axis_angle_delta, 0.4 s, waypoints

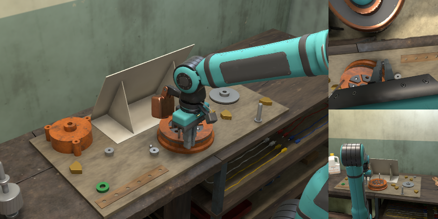R 393 88 88, 0 1 -100, -13 99 1, 8. Camera -312 791 841, 64 -55 -54, -65 -76 0

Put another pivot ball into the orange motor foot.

position: 6.3 -6.2 0.4; rotation: -0.04 0.00 1.00 12.0; gripper: 0.0
